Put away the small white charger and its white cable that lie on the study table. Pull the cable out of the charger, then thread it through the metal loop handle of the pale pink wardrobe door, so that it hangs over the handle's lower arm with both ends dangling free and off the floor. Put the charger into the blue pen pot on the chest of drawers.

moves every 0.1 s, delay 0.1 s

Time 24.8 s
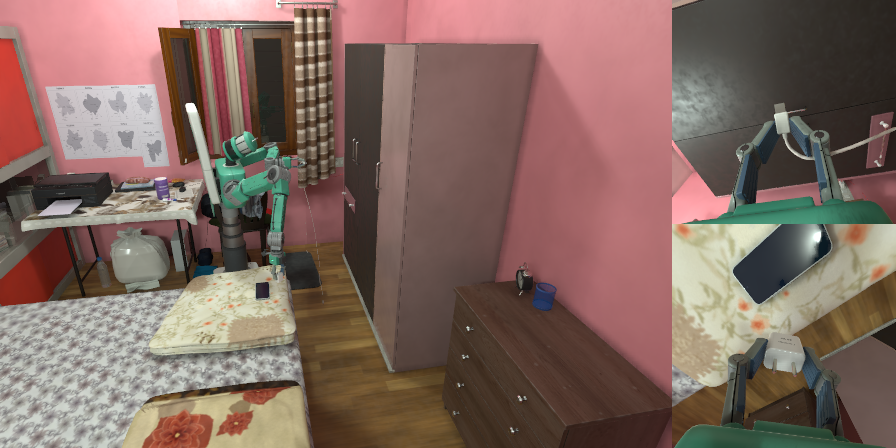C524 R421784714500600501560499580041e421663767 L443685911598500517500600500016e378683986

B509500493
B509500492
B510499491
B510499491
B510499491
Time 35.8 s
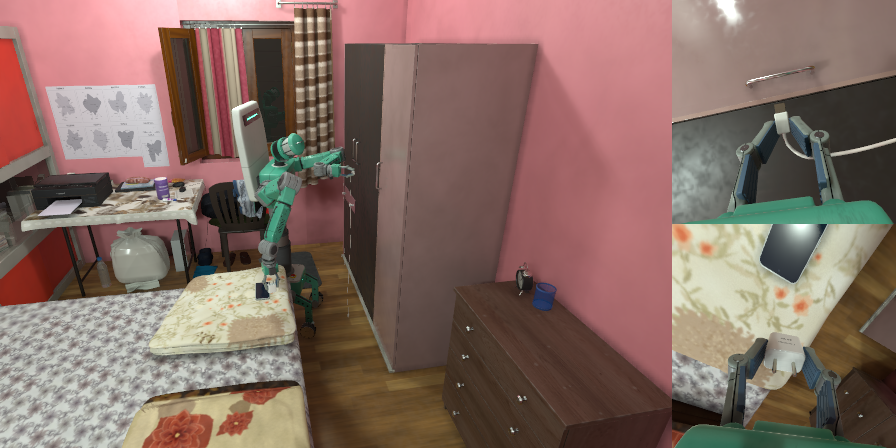C524 R415784689501600500590499544041e439663737 L523685856596500471500600500016e499683951

B503499497
B504499497
B504500497
B505500496
B505500496
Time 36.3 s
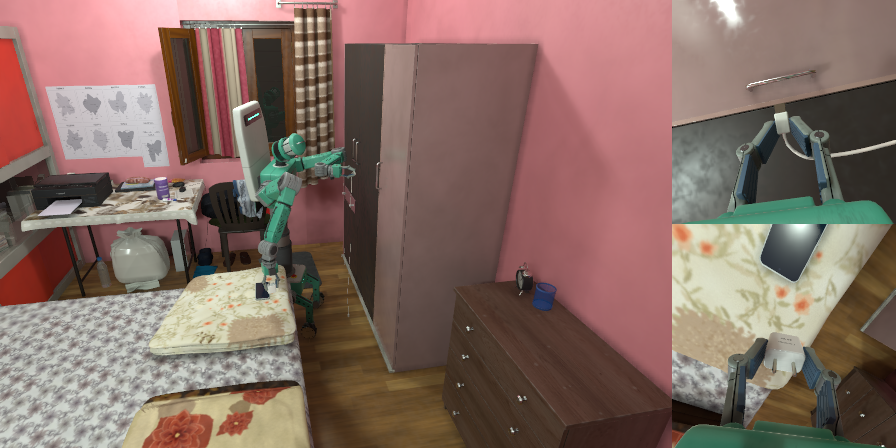C524 R415784688501600500590499544041e439663736 L525685853596500470500600500016e502683950

B505499496
B505499496
B505499495
B505500495
B505500495
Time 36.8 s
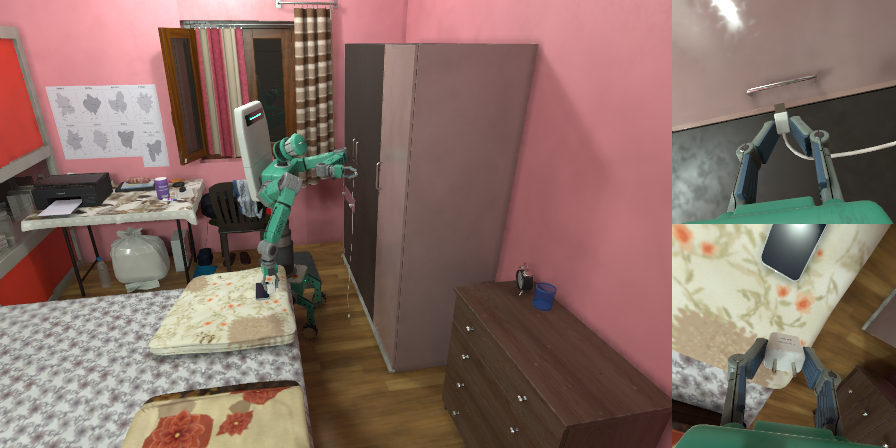C524 R415784687501600500591499542041e439663734 L527685851595500469500600500016e506683947

B505500496
B505499496
B505499496
B505500496
B504500496
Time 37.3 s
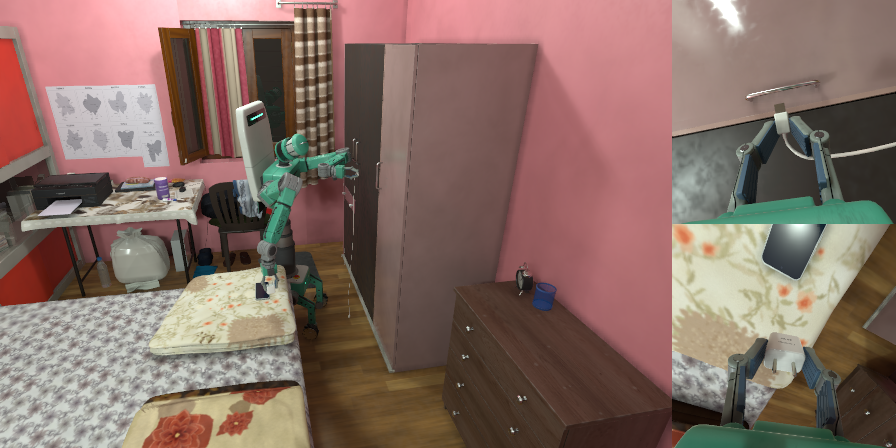C524 R414784686501600500591499541041e440663733 L529685848594500467500600500016e510683945

B504500496
B504500497
B503500498
B502499498
B502499498
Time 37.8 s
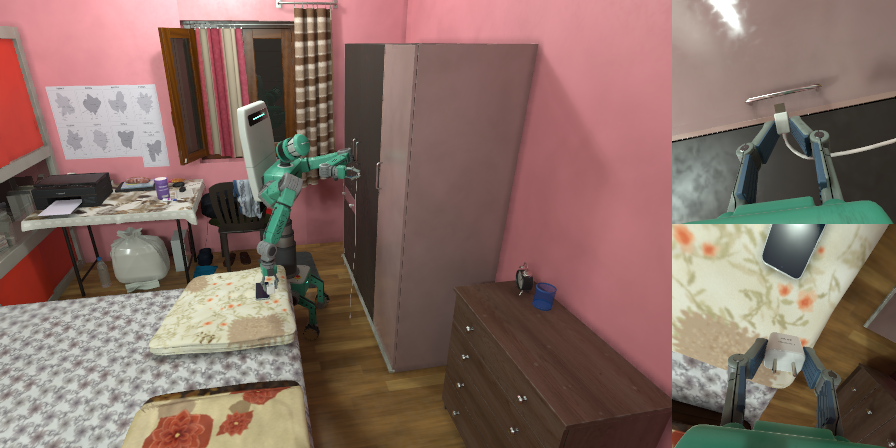C524 R414784686501600500592499539041e440663732 L531685846594500466500600500016e513683943

B502500498
hold
hold
hold
hold
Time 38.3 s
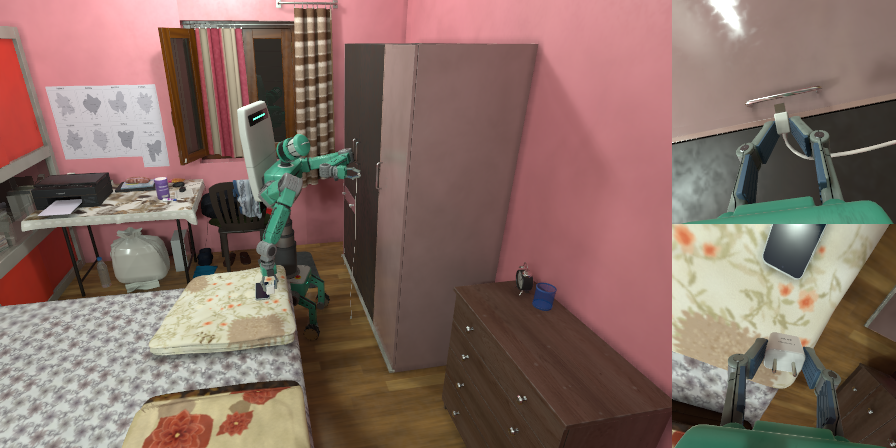C524 R414784686501600500592499539041e440663732 L531685846594500466500600500016e514683943

hold
hold
hold
R499500501
R500509501
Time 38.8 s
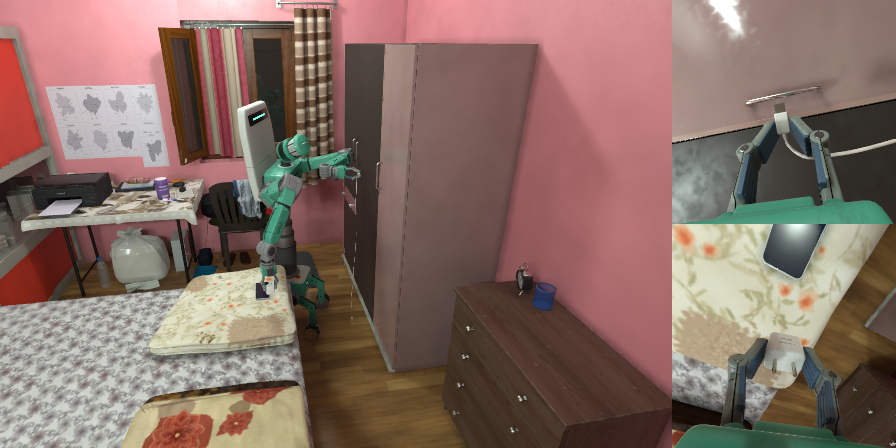C524 R414784686501600500592499539041e440663732 L531685846594500466500600500016e514683943

R500520500
R500534499
R501542499
R500538500499500500500
R500527500
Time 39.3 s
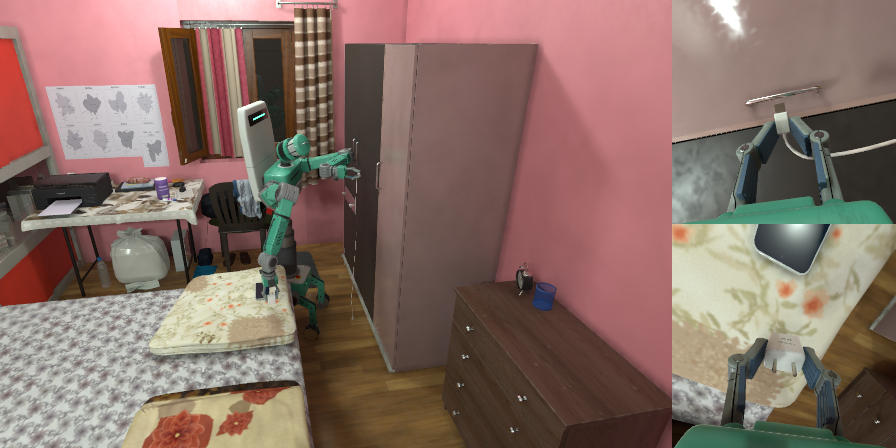C524 R414801685500600501592499539041e436673725 L531685846594500466500600500016e514683943

R500515501e501517495
R499506501e504512498
R500501501e502506499
Re501504499
hold
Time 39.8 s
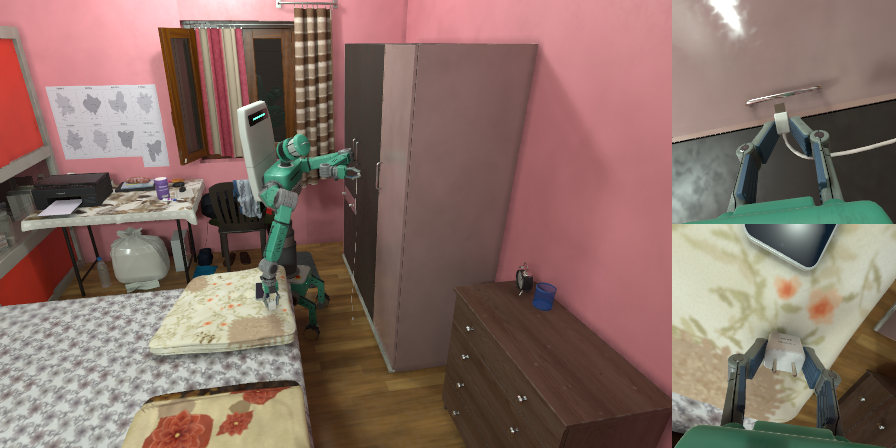C524 R414808685500600500592500539041e435680722 L531685846594500466500600500016e514683943

hold
hold
R499498501500500500514
hold
hold
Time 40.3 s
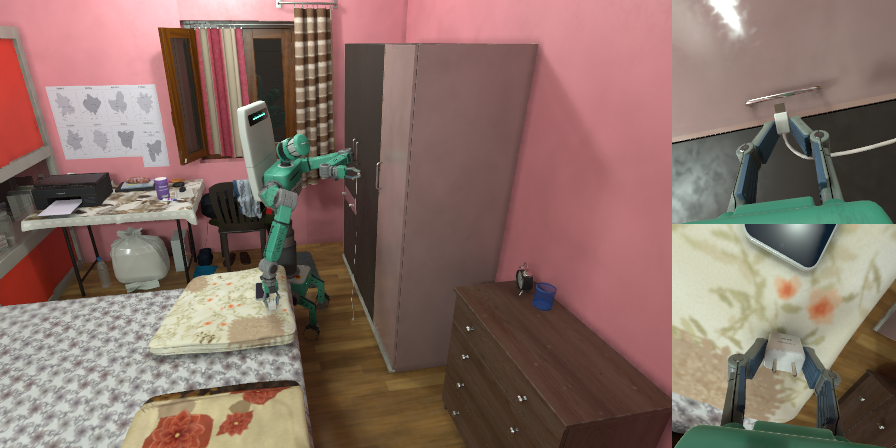C524 R414808685500600500592500539041e435680722 L531685846594500466500600500016e514683943

hold
hold
hold
hold
hold
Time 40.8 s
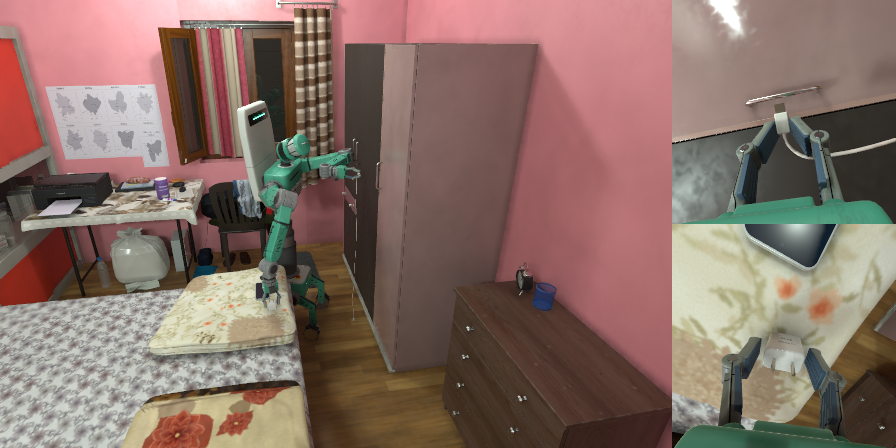C524 R414808685500600500592500539056e435680722 L531685846594500466500600500016e514683943

hold
R499492501 L500499502
R500484502 L503500502
R503472502 L506501503
R507462502500500501500 L508502504
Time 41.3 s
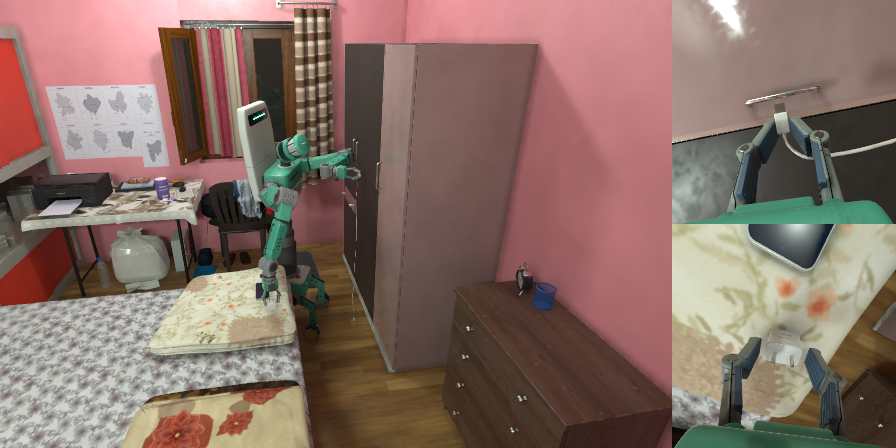C524 R415804685500600500592500539056e435678723 L532686846594500466500600500016e514683943

R516456503 L509502505
R525454505501500499500 L511503505
R534454510503499497500 L511503504
R538456516505498495500e520477528 L510503504
R540458523507497491500e511476525 L510502504
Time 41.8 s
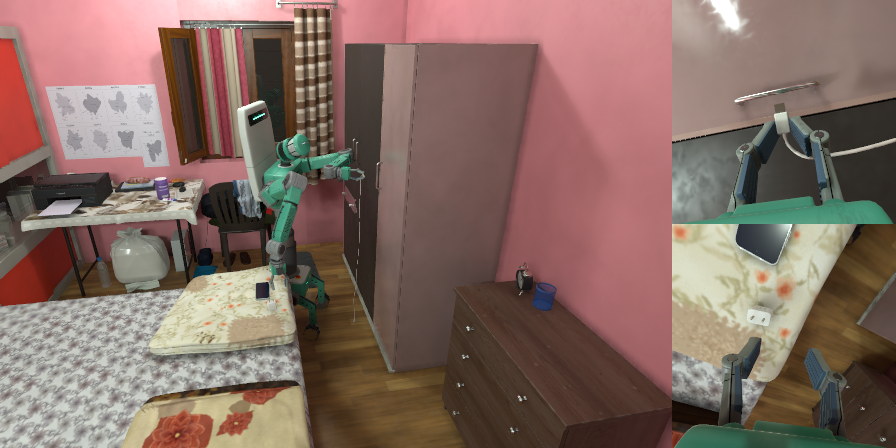C524 R430778689504600503591495540056e448659739 L539688847594500466500600500016e514685947

R540460529509496488500e502474522 L510502504
R539460532511495487500 L509502503
R539460533511495487500 L509503503
R540461533511495487500 L510503503
R540461533511495487500 L509502504
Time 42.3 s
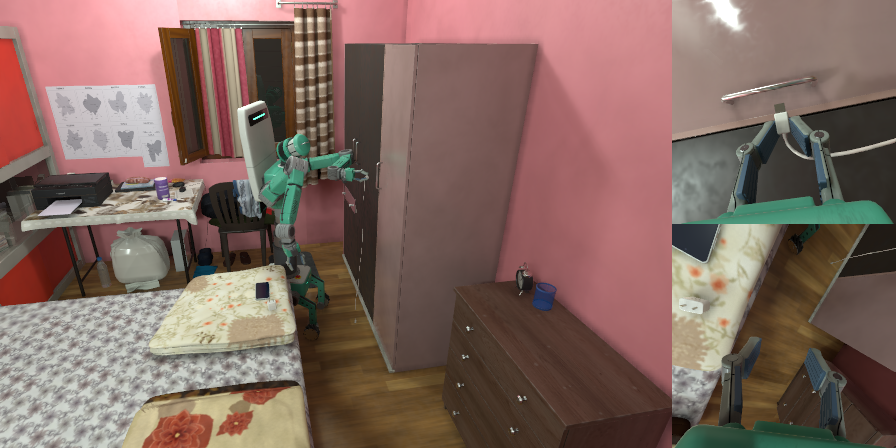C524 R452757705525594522583467544056e445644752 L545691849594500466500600500016e515687950

R540461534511495487500e491483514 L506501503
R540460534511495486500e491485513 L503500502
R540460534511495486500e490486511
R540460533511496487500e489488509
R540460533512496487500e489490507 L499498501500499500500
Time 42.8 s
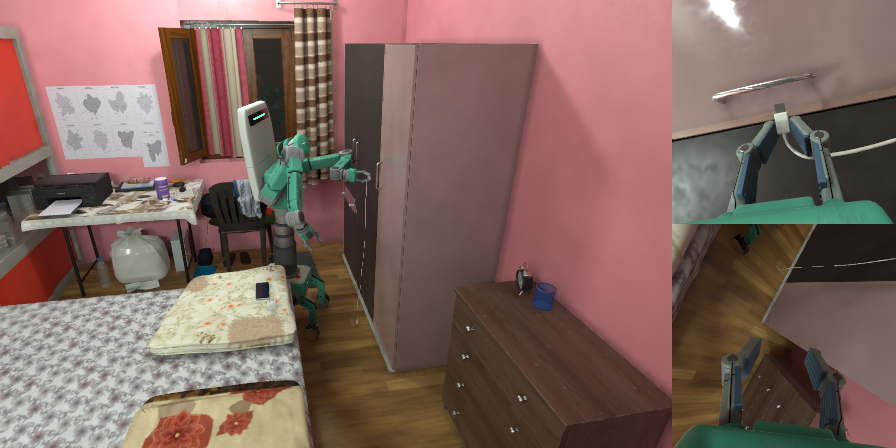C524 R474736724543580543569440542056e439633761 L547691849594500466500600500016e515688951

R540460533511495486500e489492505
R540461534511495486500e491493504 L499498501
R539464537511495487500e493494503
R539469541510496488500e496496504
R538474544509497488500e499497505
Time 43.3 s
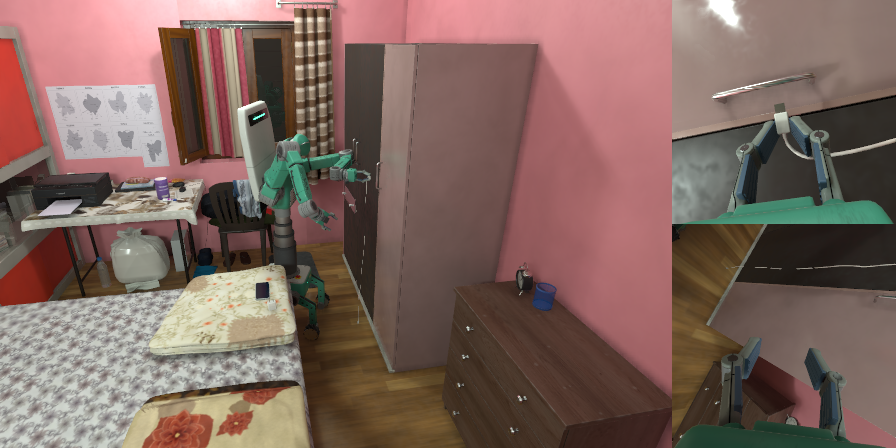C524 R496717743554558561549419533056e435628766 L547691849594500467500600500016e515688950

R537478547508497489500e503499505
R537481549508497490500e505500505
R537482550508497490500e508502504
R537482550508497490500e510503503
R537483550508497490500e513505503
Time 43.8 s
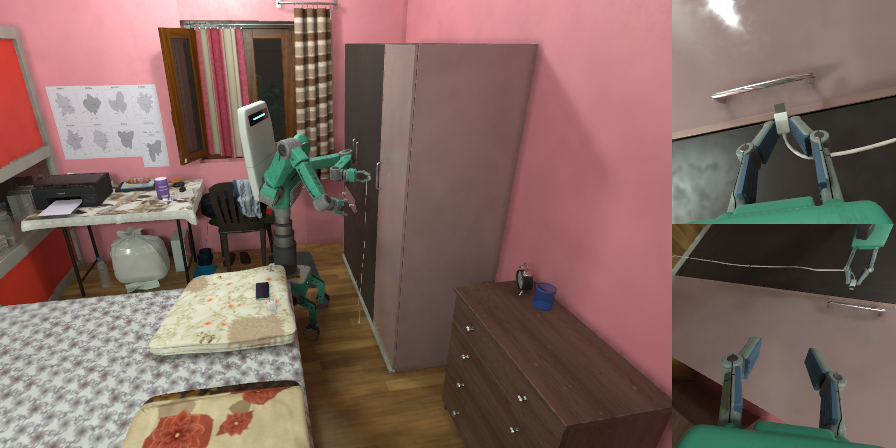C524 R517707769559538571532408523056e437627770 L547691849594500467500600500016e515687950

R537483551508497490500e516507503
R537482550508497490500e518508503
R537482550508497490500e520510504
R537482550508497490500e523512505
R536483549508498490500e525513506
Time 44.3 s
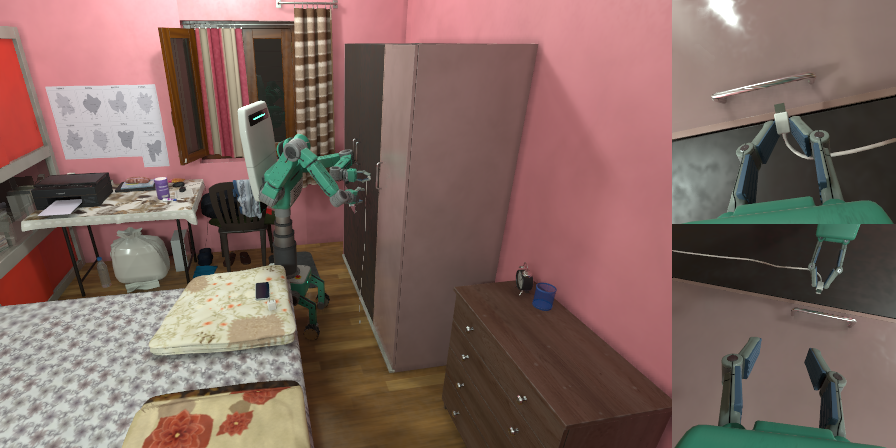C524 R537698796559516579514401510056e446631774 L547691849594500467500600500016e515688950

R533484546507498491500e525514507
R529485541506498492500e524514508
R522488529505499494500e519512506
R513492518503500496500
R506496508502500497500
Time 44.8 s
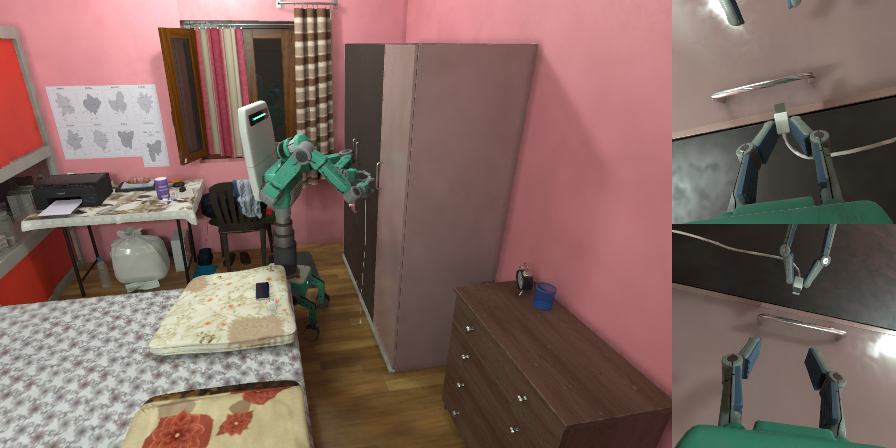C524 R550692814557502582502400501056e454635778 L547691849594500466500600500016e515687950

R501498503501500499500
hold
hold
hold
hold
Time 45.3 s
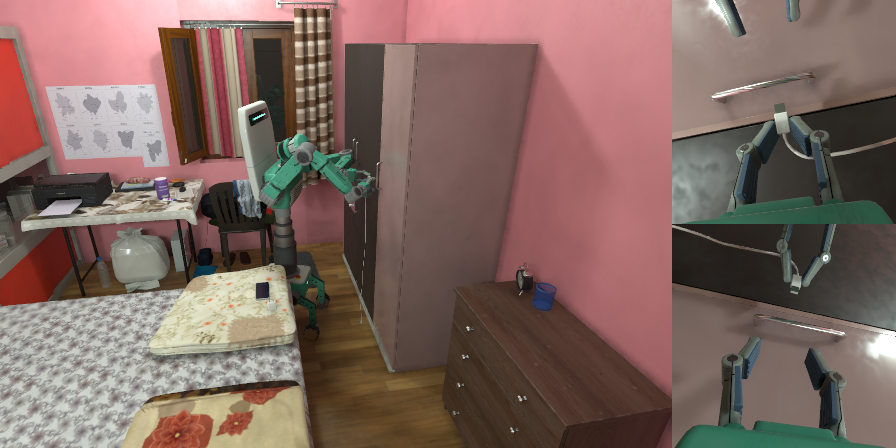C524 R551692816557500582501400500056e456636778 L547691849594500466500600500016e515687950

hold
hold
R499498501
hold
hold
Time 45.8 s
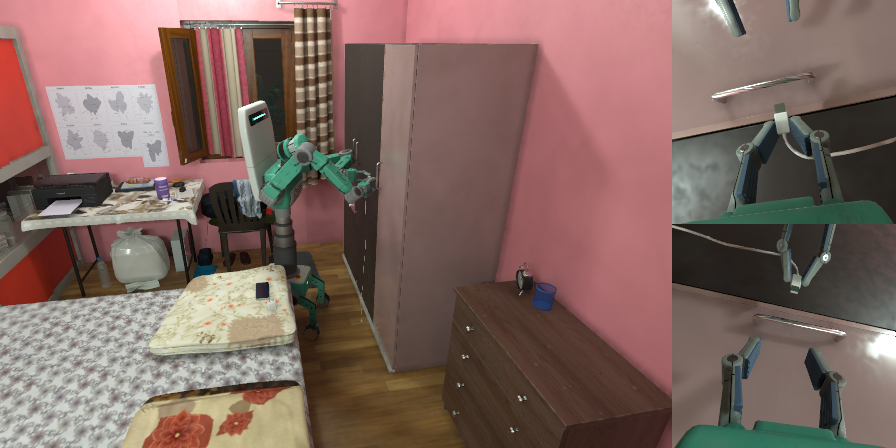C524 R551692815557500582501400500056e456636778 L547691849594500466500600500016e515687950

hold
R505498506500500500474 L505499499
R512497512 L513499497
R519497518 L521499494
R522497521500501499500 L525498491499501499500
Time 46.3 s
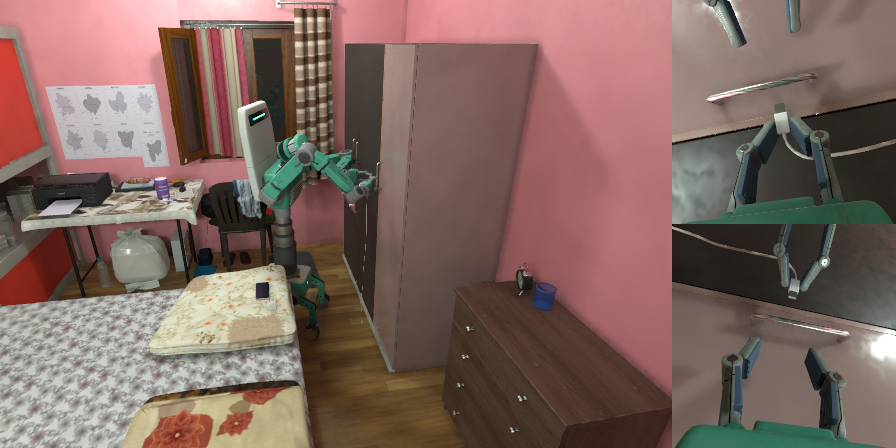C524 R557692820556500583501400500056e459638781 L553691847594500467500600500016e515688949

R517497520 L520498489e501506490
R511497517 L513498487e501506488
R504497515 L506498487500500500500e501505487
R501497512 L502498488
R499498510 L500498490
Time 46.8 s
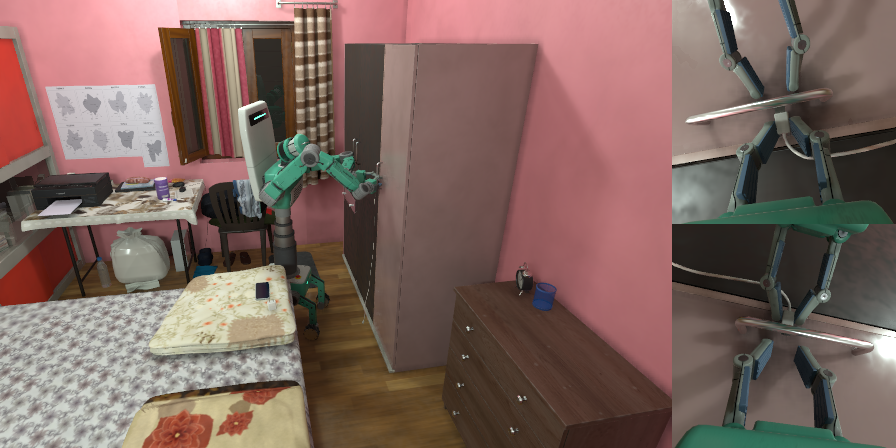C524 R563691828557500582500400500030e463640785 L560691841594500466500600500016e515689944

R499499507 L500499493
R499498504
Re503503505 L499498500
L499498501
hold
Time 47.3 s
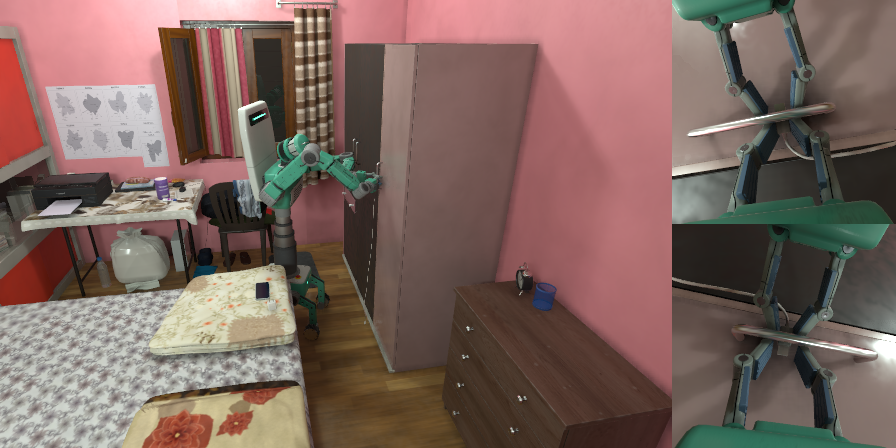C524 R563691830557500582500400500030e463640787 L561691838594500466500600500016e515690941

hold
hold
R498499501
hold
R498498501
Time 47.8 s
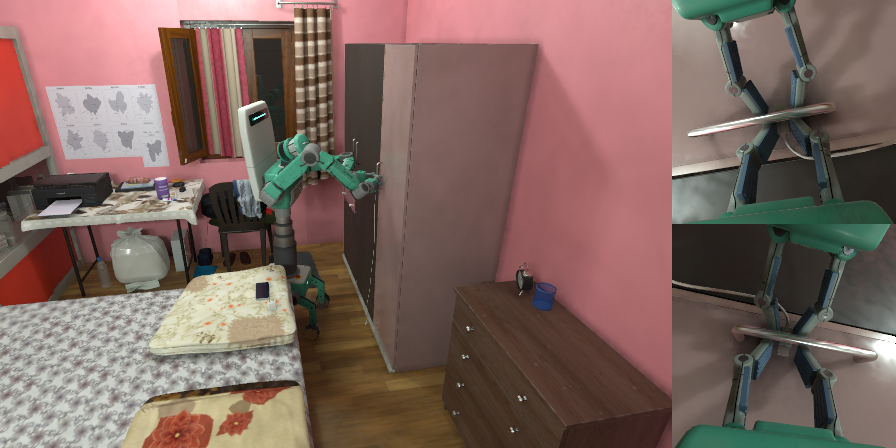C524 R563691830557500582500400500030e463640787 L561691838594500466500600500016e515690941

hold
hold
hold
R499499501499500500470
hold
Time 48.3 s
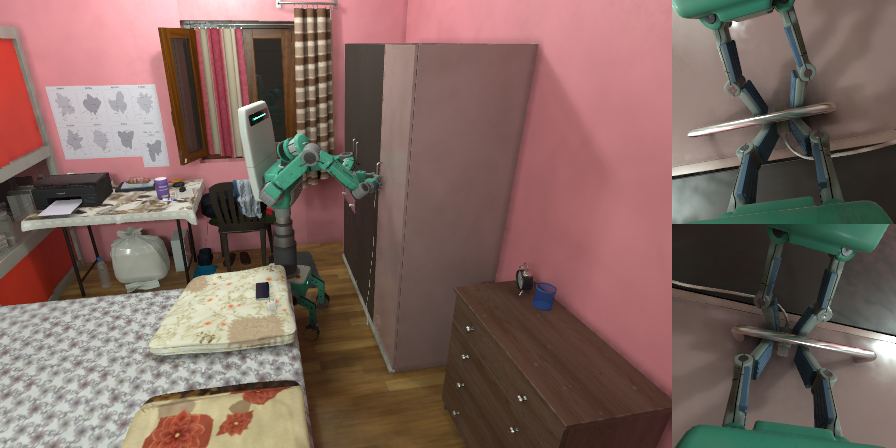C524 R562691830557500582500400500030e463640787 L561691838594500466500600500016e515690941

R499498501500500500500
hold
hold
hold
hold
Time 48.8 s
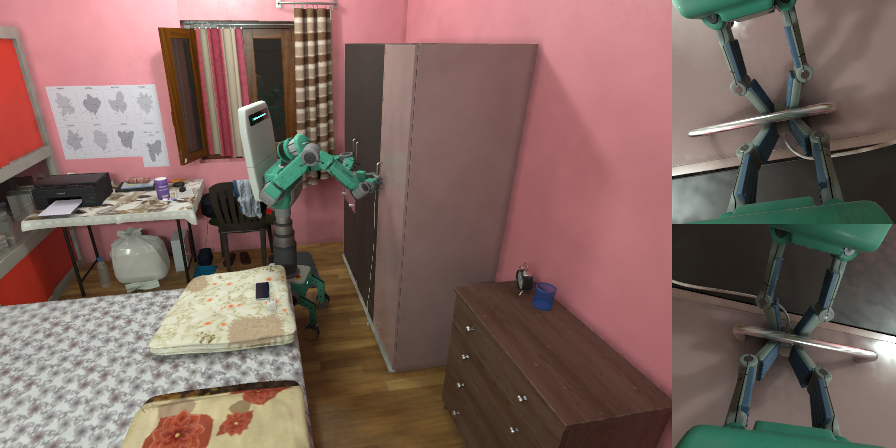C524 R563691830557500582500400500016e463640787 L561691838594499466500600500016e515690941

hold
hold
hold
hold
hold
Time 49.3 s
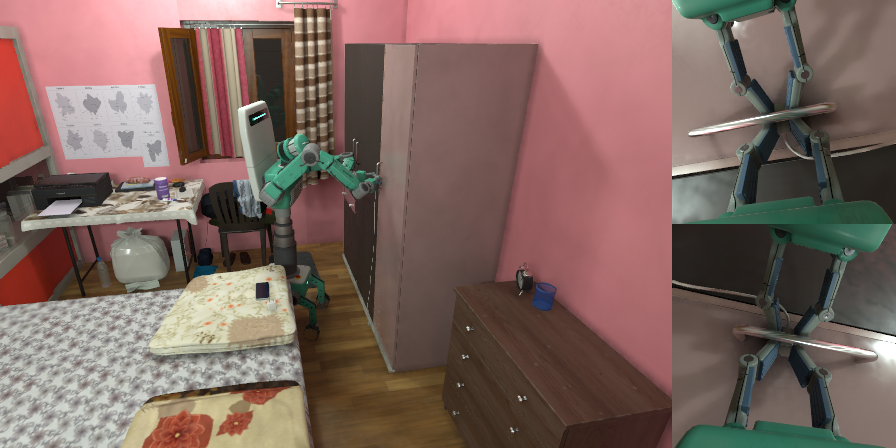C524 R563691830557500582500400500016e463640787 L561691838594499466500600500016e515690941

hold
hold
hold
hold
hold
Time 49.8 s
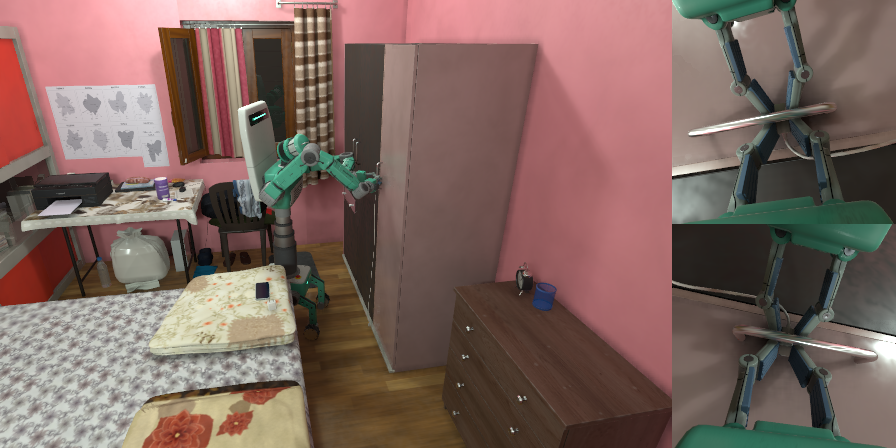C524 R563691830557500582500400500016e463640787 L561691838594499466500600499016e515690941

hold
hold
hold
hold
hold
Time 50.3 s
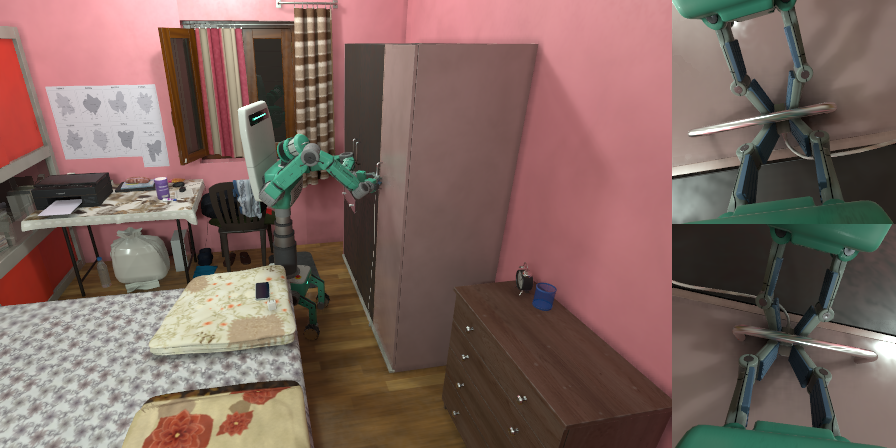C524 R563691830557500582500400500016e463640787 L561691838594499466500600499016e515690941

hold
hold
hold
hold
hold
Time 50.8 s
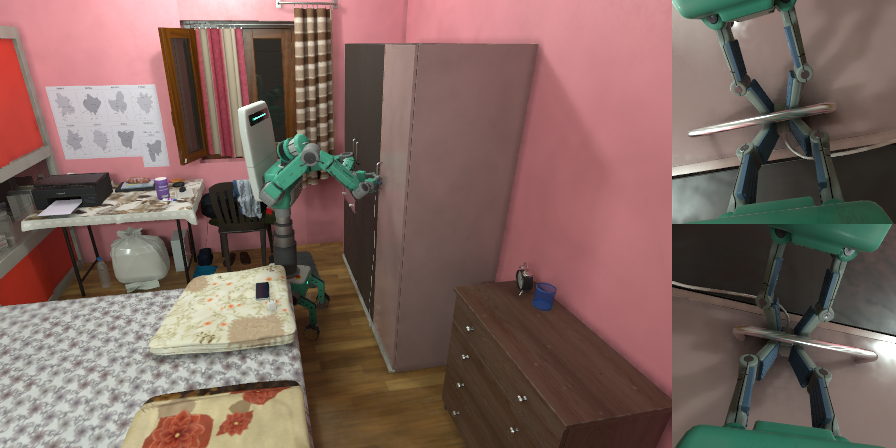C524 R563691830557500582500400500016e463640787 L561691838594499466500600499016e515690941

hold
hold
L499499501500500500518
hold
hold
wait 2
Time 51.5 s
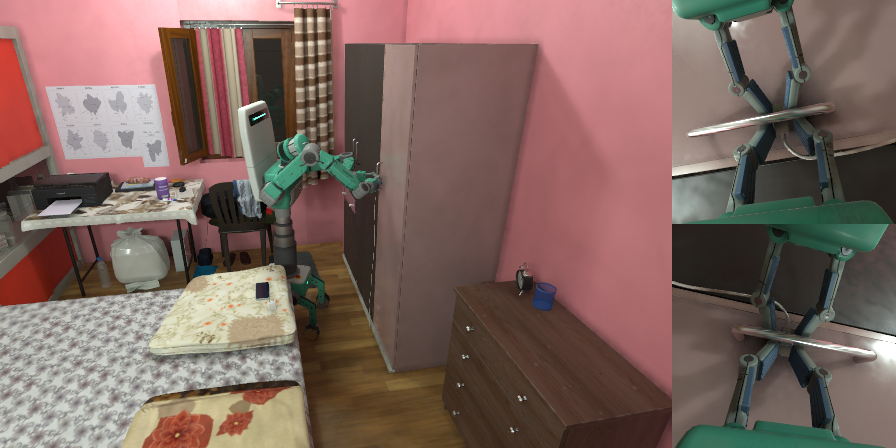C524 R563691830557500582500400500016e463639787 L561692838594500466500600500034e515690941

hold
hold
R499500497 L492497504
R499501492 L483497507
R498503484500500501500 L473497513
R497506478501501502500 L468497519499499501500
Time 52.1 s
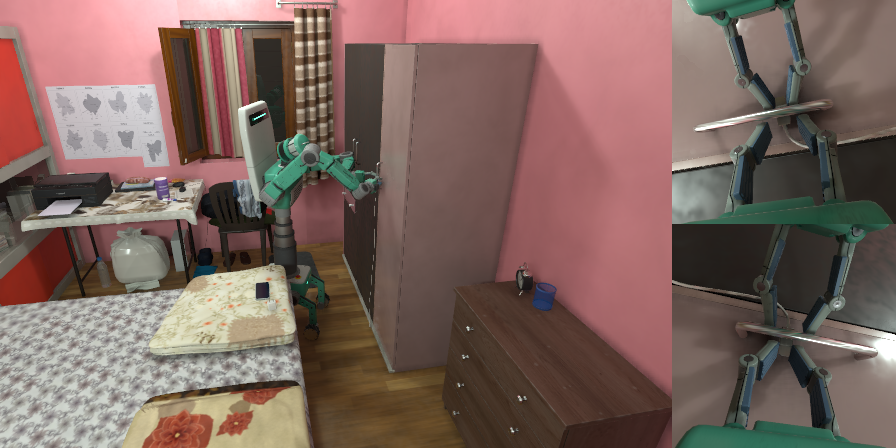C524 R563692827557500582500400500016e463640785 L556691840594499466500600500034e515689943

R495516474503503506500 L477494529498496504500
R493527471505505512500e505510486 L492491540496493507500
R492538471507507517500e506511486 L508489550495490509500
R490545473509509520500e507514485 L519487558494488511500e497502537
R490550475509509521500e509517486 L521485561492487512500e495502539
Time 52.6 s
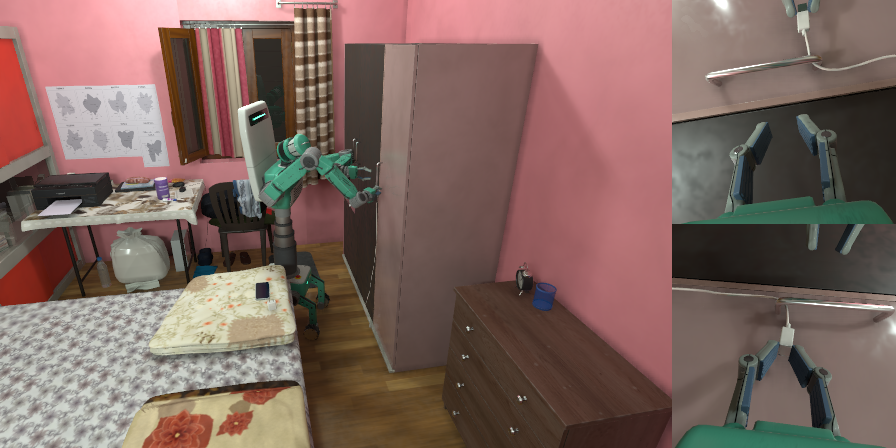C524 R560707811564505577520403490016e464645776 L551688860597508477490599493034e514687958

R490553478509509522500e511520488 L517486563491487512500e493501538
R492555485509509522500e514522491 L512485563491487512500e491499538
R495558491508509521500e517526493 L514487570489485513500e488501540
R498561498508509521500e519529496 L512489573487485514500e486502540
R498562501508509521500e520532498 L510490578487484513500e484502540
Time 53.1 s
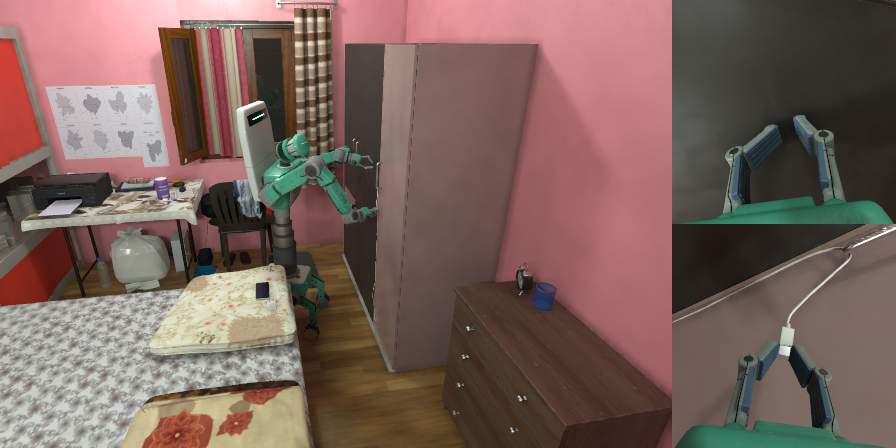C524 R555738801571520567553422467016e471657771 L555680890596528493471591472026e508687979

R498561503508509520500e519534498 L506491583486483513500e480498542
R499561505507508520500e518537498 L502492585485484513500e473490545
R499561506507508519500e517539498 L496494581485484512507e467485544
R498561505507508518500e516542499 L490495576482483513500e463484542
R498561506506508517500 L481498570481484514500e464492536
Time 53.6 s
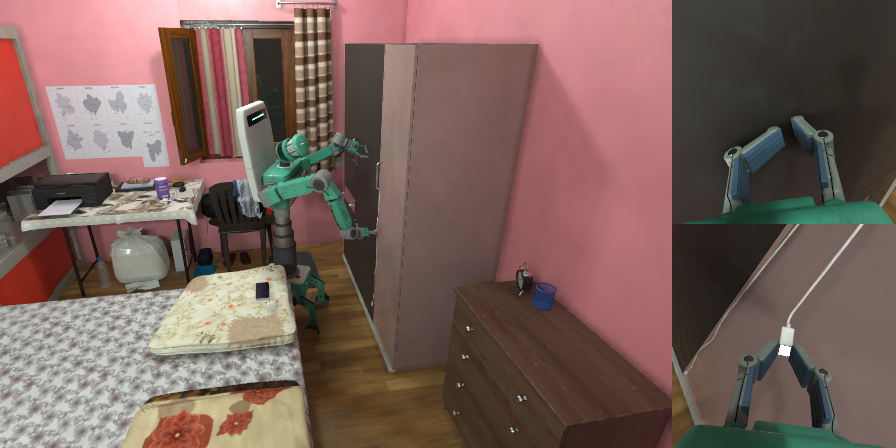C524 R554769801571534561569449448016e480672771 L549674922588548501460573444024e495683999

R498561508505507515500 L471498561480488514500e463503537
R496560509506506514500 L459496551479490513500e459504535
R496559508506506513500 L451494541477492513500e457508533
R496560507505506513500 L447496536476494513500
R497559509505506513500 L446499533475495513500
